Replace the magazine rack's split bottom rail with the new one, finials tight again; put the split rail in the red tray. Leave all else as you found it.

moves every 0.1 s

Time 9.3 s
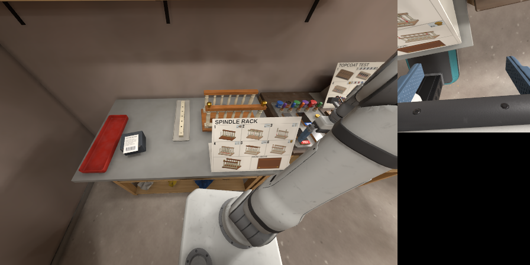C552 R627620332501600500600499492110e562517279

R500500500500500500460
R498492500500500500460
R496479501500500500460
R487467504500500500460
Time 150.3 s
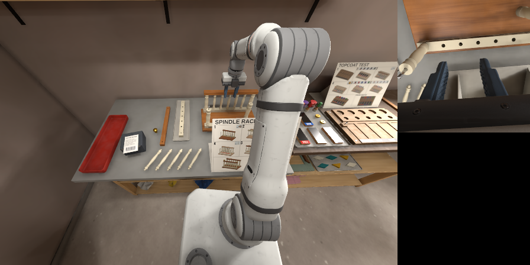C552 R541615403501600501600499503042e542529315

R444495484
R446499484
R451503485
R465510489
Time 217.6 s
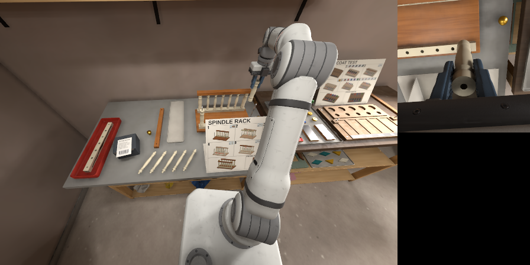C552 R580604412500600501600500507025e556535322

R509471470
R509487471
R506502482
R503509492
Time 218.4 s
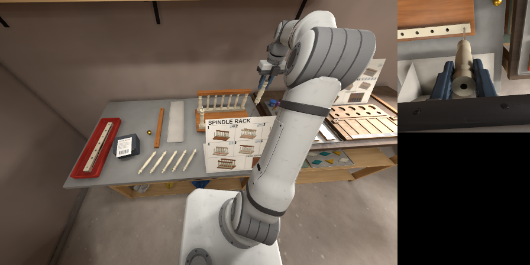C552 R583599400500600500600500507025e556528311

hold
R500502500
R500504500
R500505501
R500505500
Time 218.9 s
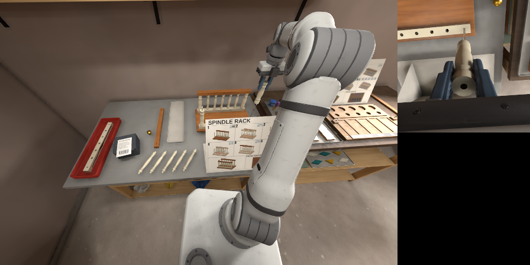C552 R583600400500600500600500507025e556528312

R500506500
R500505500500500499500
R500505500
R500506500
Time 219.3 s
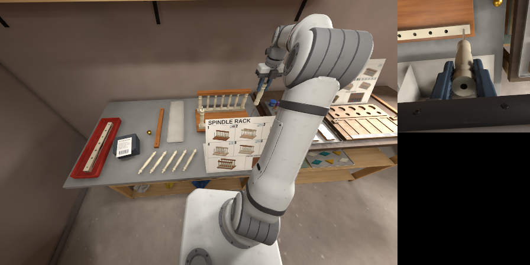C552 R583603400501600500600499507025e556528312

R500506500
R500505500
R500505499
R500506499
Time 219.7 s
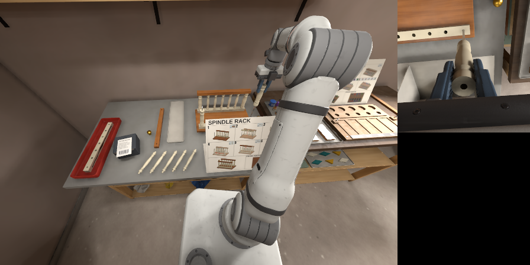C552 R584604401501600501600499507025e556528313

R500500500
hold
hold
hold
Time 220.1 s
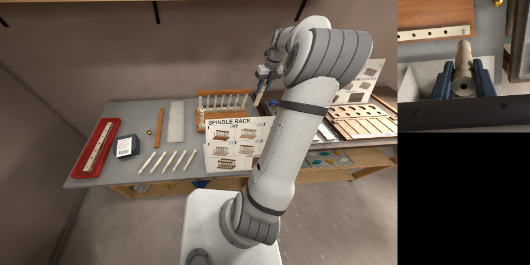C552 R583604400501600500600499507025e556529312

hold
hold
R501500499499500501500
hold
R501500500
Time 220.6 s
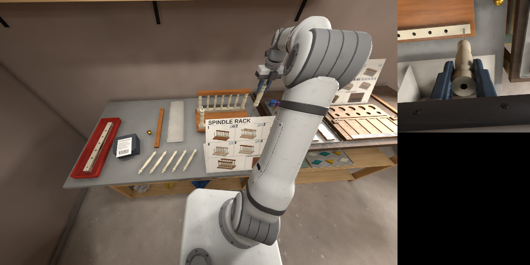C552 R584605400500600500600500507025e556529313

hold
R500500501
R500500502
R499500501
R498499500
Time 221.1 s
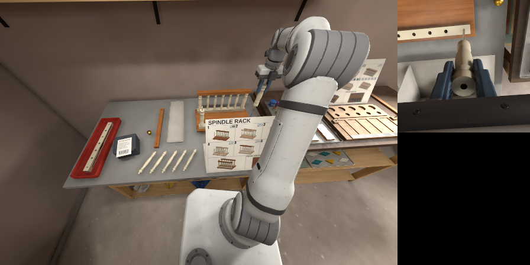C552 R584605401500600499600500507025e556529313

R498499499
R498500499
R498500498
R499500498
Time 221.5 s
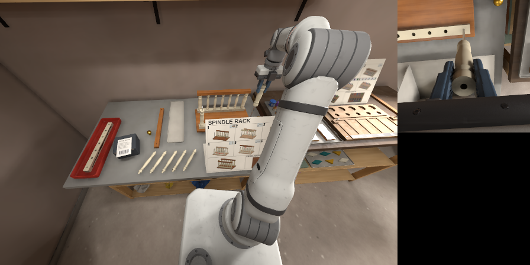C552 R583605400501600500600499507025e556529313

R500500498
hold
R500501499
R500501500
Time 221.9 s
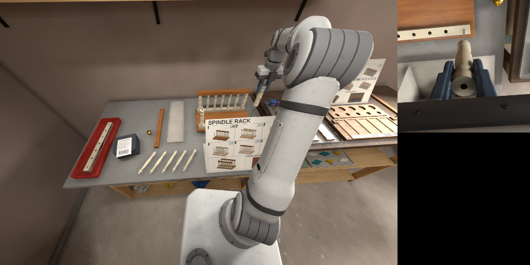C552 R583605400501600500600499507025e556528312

R500501501
hold
hold
hold
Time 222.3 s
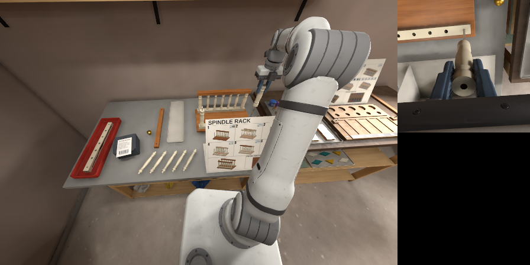C552 R583605400500600499600500507025e556529313

R500514499
R500530499
R500541500
R500545500
